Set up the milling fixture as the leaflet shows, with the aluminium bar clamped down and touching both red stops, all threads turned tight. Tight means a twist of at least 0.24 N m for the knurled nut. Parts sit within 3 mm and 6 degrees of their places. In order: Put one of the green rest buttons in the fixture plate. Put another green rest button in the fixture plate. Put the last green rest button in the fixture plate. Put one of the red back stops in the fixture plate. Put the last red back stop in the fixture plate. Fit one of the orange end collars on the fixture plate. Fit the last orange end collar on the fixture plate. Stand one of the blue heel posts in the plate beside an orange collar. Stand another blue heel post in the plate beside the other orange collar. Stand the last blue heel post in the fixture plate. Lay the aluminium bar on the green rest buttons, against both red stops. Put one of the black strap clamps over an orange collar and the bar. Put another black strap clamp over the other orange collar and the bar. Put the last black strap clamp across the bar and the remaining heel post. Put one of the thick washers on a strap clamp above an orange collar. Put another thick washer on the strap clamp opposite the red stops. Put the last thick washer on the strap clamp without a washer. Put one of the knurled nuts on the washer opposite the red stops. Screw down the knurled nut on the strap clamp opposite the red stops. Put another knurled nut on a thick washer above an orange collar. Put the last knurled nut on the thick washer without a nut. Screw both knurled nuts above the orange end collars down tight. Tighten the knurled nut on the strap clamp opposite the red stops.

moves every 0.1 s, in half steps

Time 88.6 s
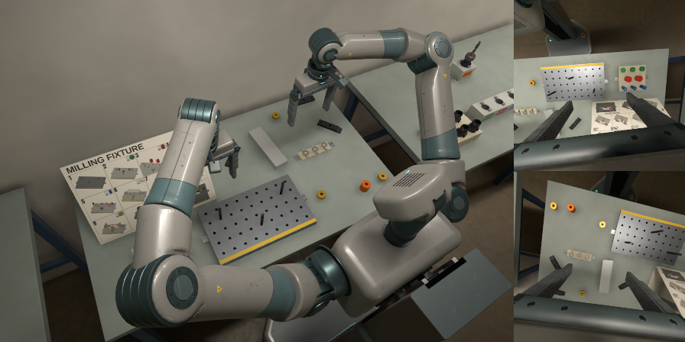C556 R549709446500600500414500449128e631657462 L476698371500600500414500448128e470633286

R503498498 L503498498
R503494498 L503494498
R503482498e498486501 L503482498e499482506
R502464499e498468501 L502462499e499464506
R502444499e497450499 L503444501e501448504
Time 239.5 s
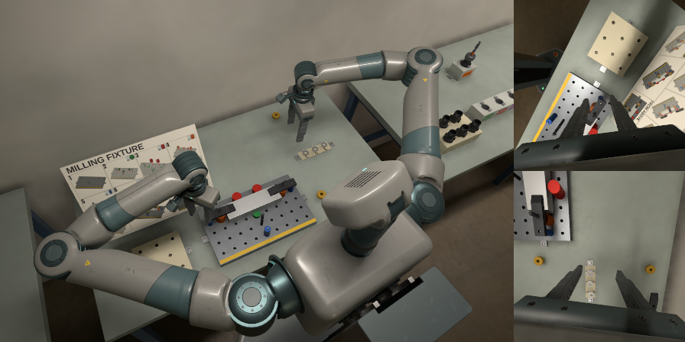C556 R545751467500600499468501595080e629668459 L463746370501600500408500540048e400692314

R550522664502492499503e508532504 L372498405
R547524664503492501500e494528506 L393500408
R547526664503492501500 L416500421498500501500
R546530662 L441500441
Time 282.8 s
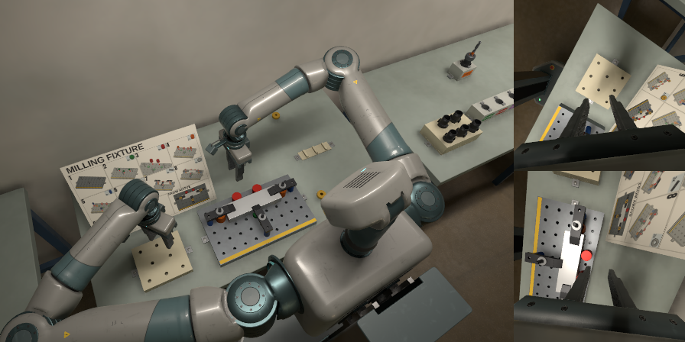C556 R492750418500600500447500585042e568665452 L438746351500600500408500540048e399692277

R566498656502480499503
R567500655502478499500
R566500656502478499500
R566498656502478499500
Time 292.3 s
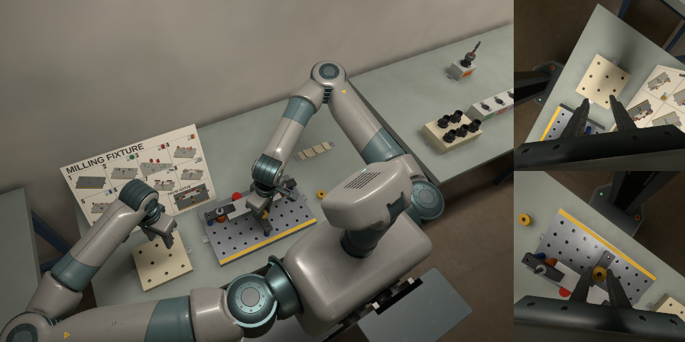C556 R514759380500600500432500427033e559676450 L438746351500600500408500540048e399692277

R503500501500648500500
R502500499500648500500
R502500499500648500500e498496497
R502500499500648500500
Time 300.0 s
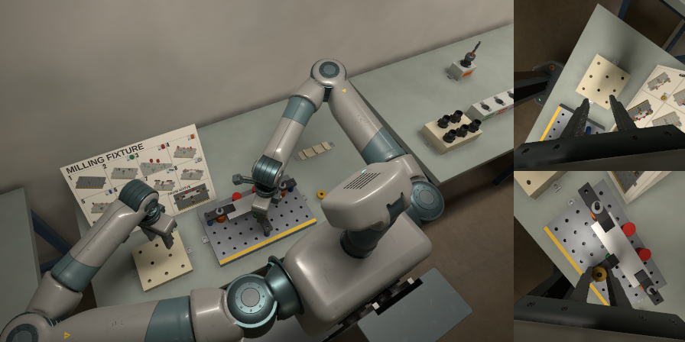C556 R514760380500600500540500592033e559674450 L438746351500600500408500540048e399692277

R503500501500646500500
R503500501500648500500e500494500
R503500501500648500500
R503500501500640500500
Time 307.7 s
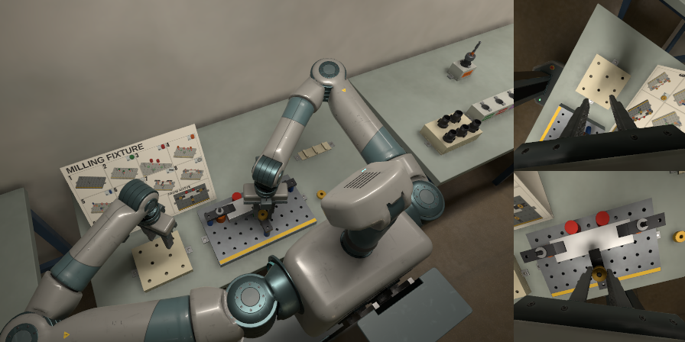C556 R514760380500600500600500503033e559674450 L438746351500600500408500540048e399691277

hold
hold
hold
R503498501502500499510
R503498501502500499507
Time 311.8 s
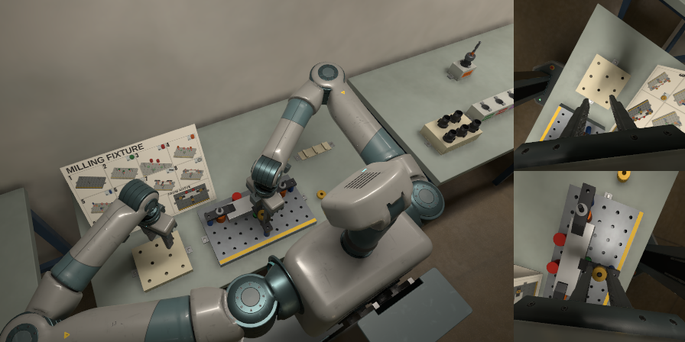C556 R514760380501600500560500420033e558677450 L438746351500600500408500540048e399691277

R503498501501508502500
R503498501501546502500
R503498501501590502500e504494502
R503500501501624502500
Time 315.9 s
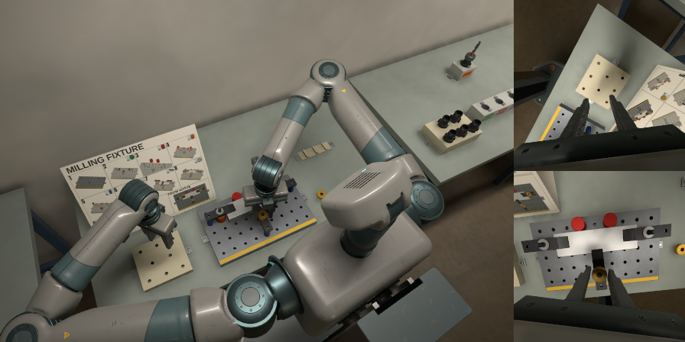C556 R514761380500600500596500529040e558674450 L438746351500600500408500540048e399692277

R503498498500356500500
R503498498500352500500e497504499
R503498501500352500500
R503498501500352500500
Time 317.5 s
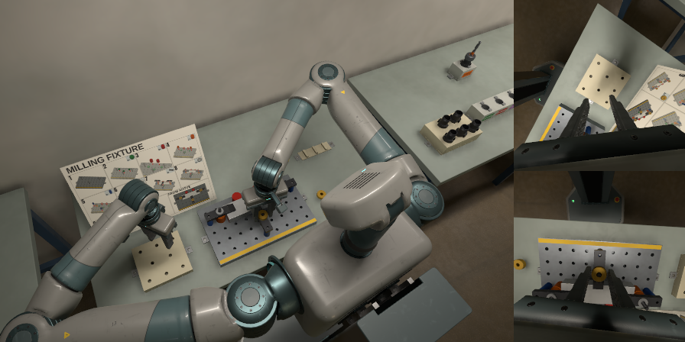C556 R514761380500600500411500454040e558677450 L438746351500600500408500540048e399692277

R503498501500352500500
R504498499500352500500
R503498498500352500500e500502500
R503498498500352500500
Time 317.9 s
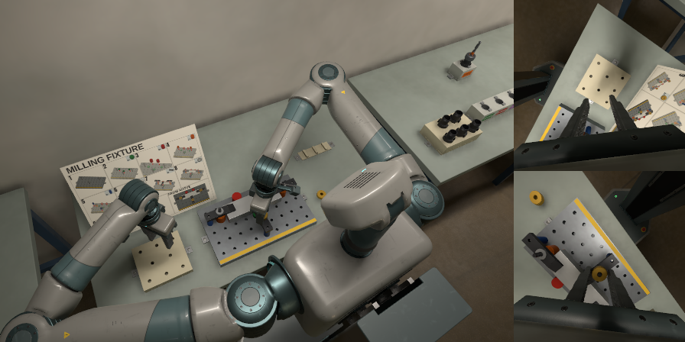C556 R514761380500600500474500403040e559677451 L438746351500600500408500540048e399691277

R502500499500352500500
R503500501500352500500e499502498
R503500501500378500500
R503498501500422500500
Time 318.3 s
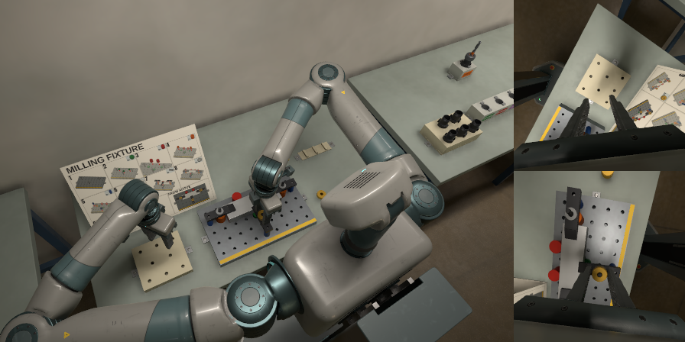C556 R514761380500600500552500415040e559677450 L438746351500600500408500540048e399691277

hold
hold
R502498499501498502460
hold
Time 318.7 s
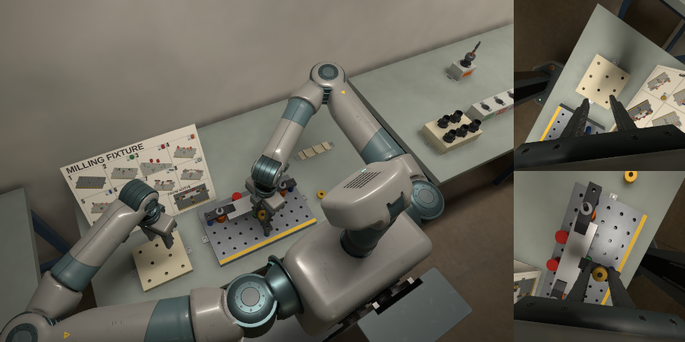C556 R514761380500600500565500424036e559677450 L438746351500600500408500540048e399691277

hold
R502498499500500500500
R502498499500524500500
R502498499500566500500
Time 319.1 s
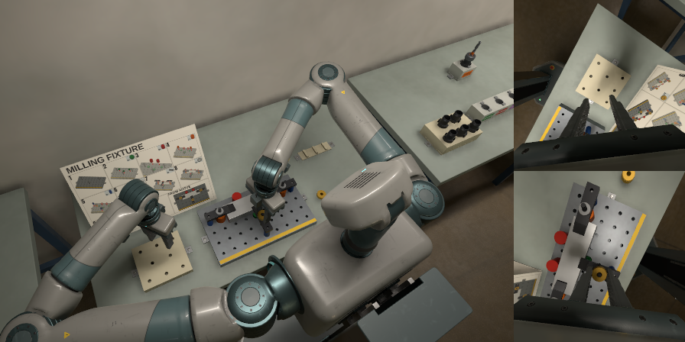C556 R514761380500600500560500420033e558677450 L438746351500600500408500540048e399691277

R502498499500606500500
R502498499500630500500e499496498
R503498501500640500500
R503498501500642500500
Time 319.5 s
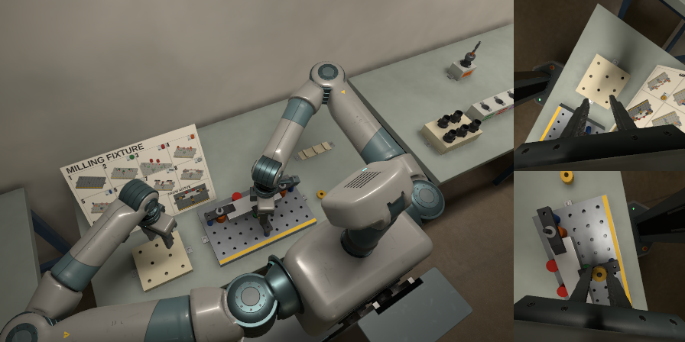C556 R514761380500600500494500400033e558677450 L438746351500600500408500540048e399691277

R503498501500642500500
R503498501500642500500e502498499
R503498501500642500500
R503498501500642500500
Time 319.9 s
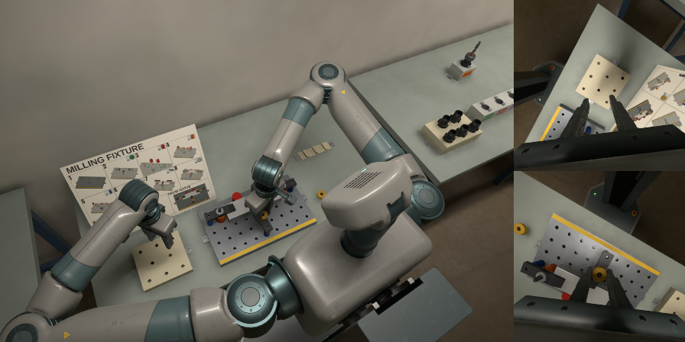C556 R514761380500600500424500435033e559677450 L438746351500600500408500540048e399691277

R503498501502642499500
R503498501502642499500e500494500
R503498501502642499500
R503498501502642499500
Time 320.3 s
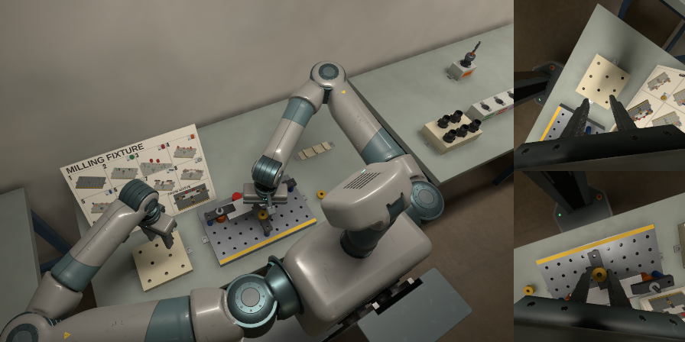C556 R514761380500600500400500509033e559676450 L438746351500600500408500540048e399692277

R503498501502642499500
R503498501502642499500
R503498501500642500500e498498497
R503498501500642500500
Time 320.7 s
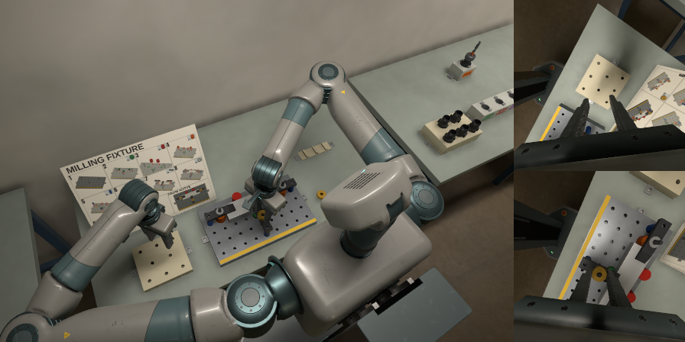C556 R514761380500600500437500578033e558676450 L438746351500600500408500540048e399692277

R503498501500642500500
R503498501500642500500e498496497
R503498501500642500500
R503498501500642500500
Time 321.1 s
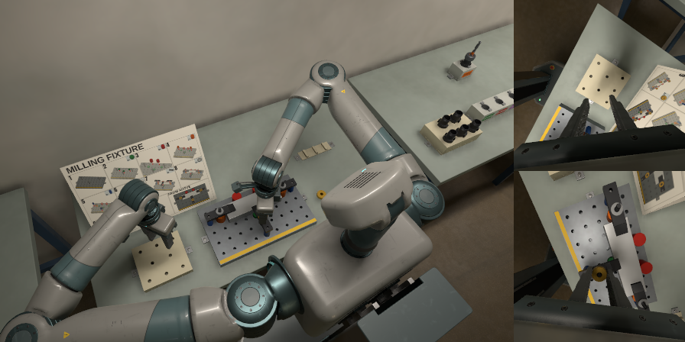C556 R514761380500600500502500600033e558676450 L438746351500600500408500540048e399691277

R503498501500642500500e502496499
R503498501500642500500
R503498501502636499500
R503498501502624499500
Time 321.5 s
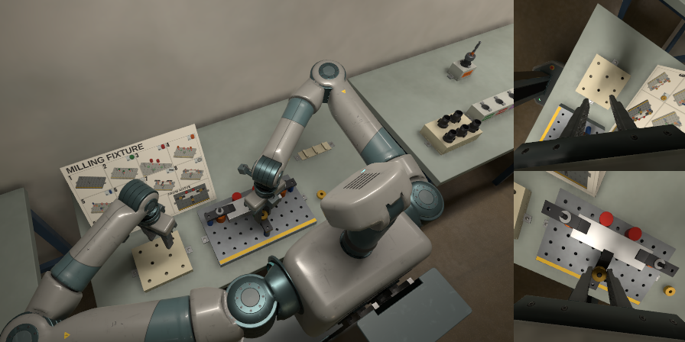C556 R514761380500600500578500563033e559675450 L438746351500600500408500540048e399692277

R503498501502604499500
R503498498500582500500
R503498498500556500500
hold
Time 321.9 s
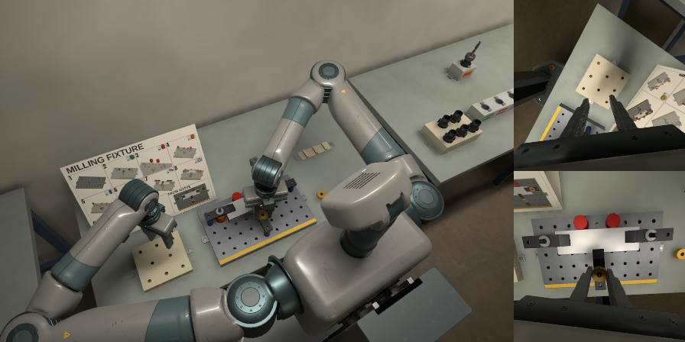C556 R514761380500600500597500526033e559676450 L438746351500600500408500540048e399692277

hold
hold
hold
R502498499500544500500e499492498
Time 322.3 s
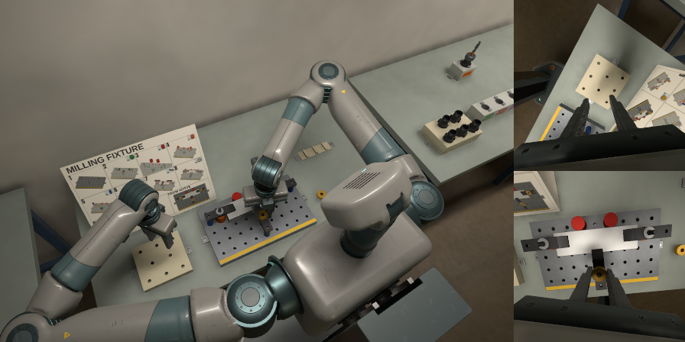C556 R514761380500600500598500521033e558676450 L438746351500600500408500540048e399692277

R502498499500580500500
R502498499500580500500
hold
hold
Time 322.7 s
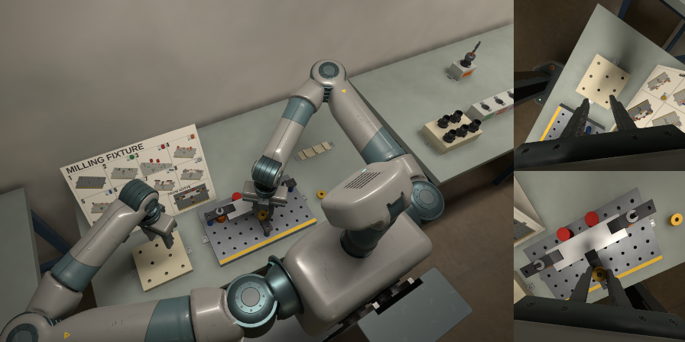C556 R514761380500600500599500484033e558675450 L438746351500600500408500540048e399692277

hold
hold
hold
R503500501501502502510
R503500501501502502507
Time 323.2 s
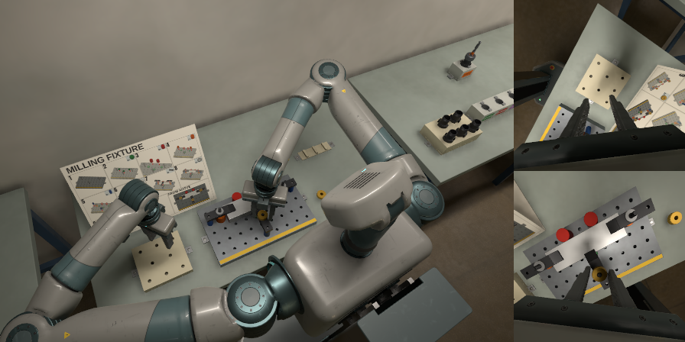C556 R514761380500600500598500482042e558675450 L438746351500600500408500540048e399692277

hold
R503498498500500500500
R503498498500474500500
R502498499500430500500
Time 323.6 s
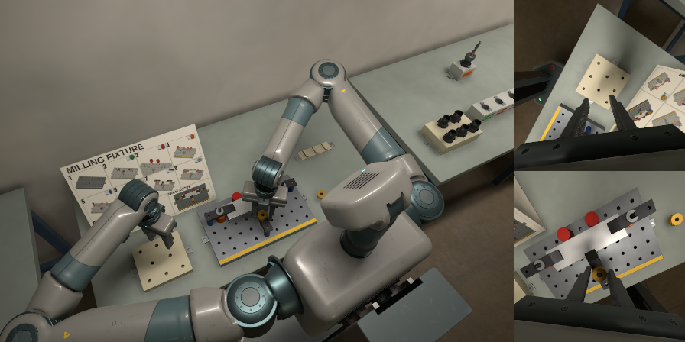C556 R514761380500600500599500488040e558675450 L438746351500600500408500540048e399692277

R503498501500388500500
R503498501500364500500e499504498
R503498501500356500500
R502498499500352500500e500496500
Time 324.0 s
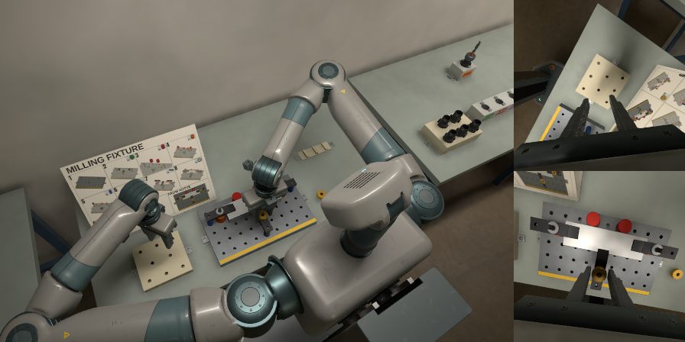C556 R514761380500600500581500558040e558675450 L438746351500600500408500540048e399692277

R502498499500376500500
R503498498500422500500
R503500498500464500500
hold
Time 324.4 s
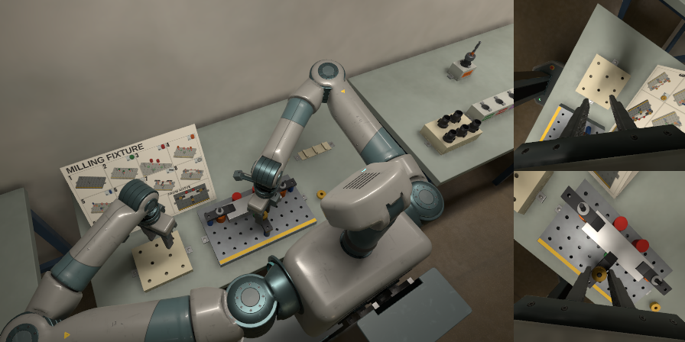C556 R514761380500600500548500588040e558675450 L438746351500600500408500540048e399692277

R503500501500498500460
R503498501
hold
hold
R503498501501524502500
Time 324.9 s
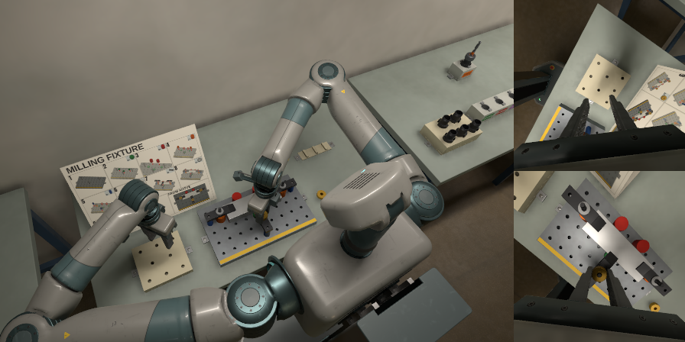C556 R514761380501600500548500588033e558675450 L438746351500600500408500540048e399692277

R503498501501566502500
R503498501501602502500
R504498499500614500500e499500498
R502498499500596500500
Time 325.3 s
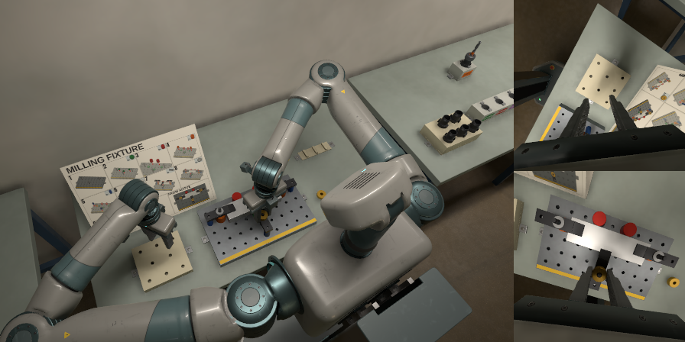C556 R514761380500600500585500553033e558675450 L438746351500600500408500540048e399692277

R502498499500560500500
R502498499500528500500
hold
hold
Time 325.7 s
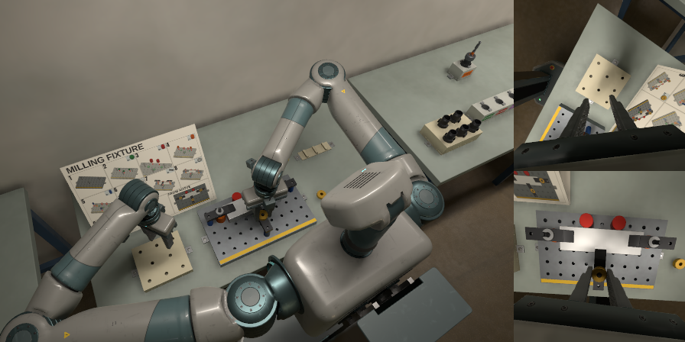C556 R514761380500600500593500537033e558675450 L438746351500600500408500540048e399692277

hold
R503498498500502500510
hold
hold
hold
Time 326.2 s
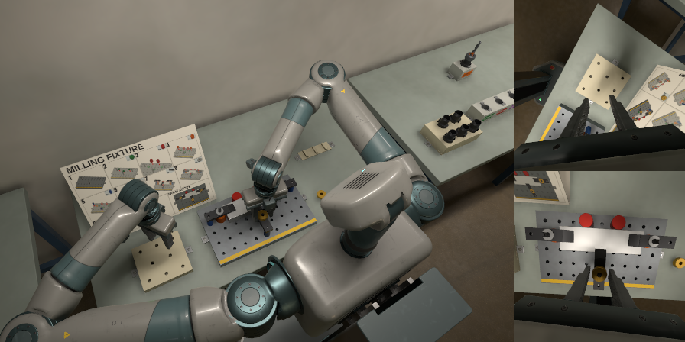C556 R514761380500600500593500537043e558675450 L438746351500600500408500540048e399692277

R503496501
R503484501
R503468501
R507440503
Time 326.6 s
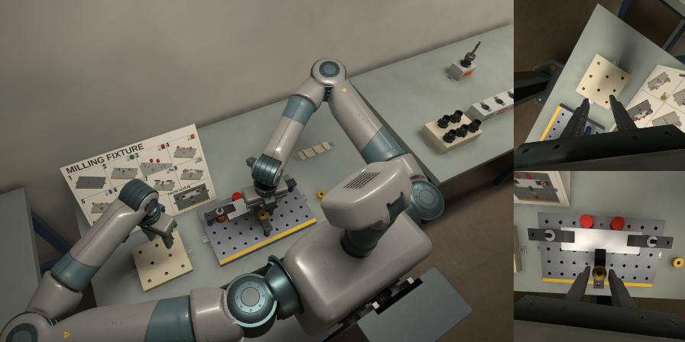C556 R514758380500600500593500536043e558674450 L438746351500600500408500540048e399692277

R514418510500498500500
R536410539500490500500
R560420568500480500500e614452537
R585442597500466500500e650476548
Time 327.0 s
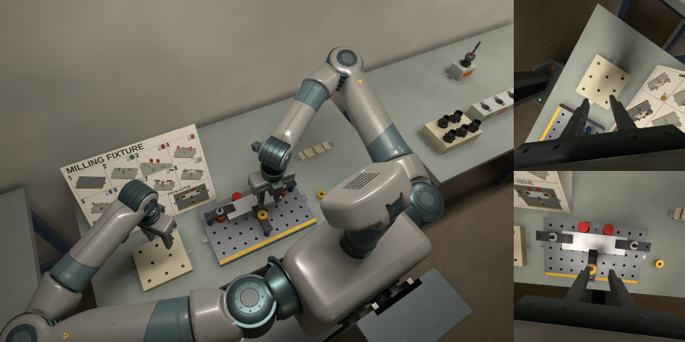C556 R520745387500600500591500542043e568665452 L438746351500600500408500540048e399692277

R600462613500452500500e673500550
R612480617500438500500e690522546
R617490617500430500503e695534533
R623496612502422499500e701540520
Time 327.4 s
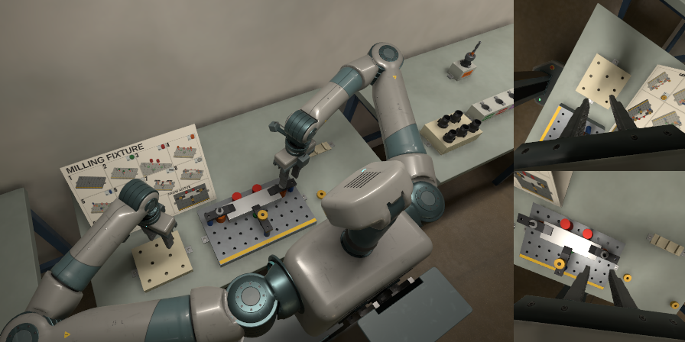C556 R537741406499600500571501570046e598666460 L438746351500600500408500540048e399692277

R629498606502416499500e701544502
R636500599502410499500e705544486
R641500591502408499500e704544470
R648500581502404499500e700542450
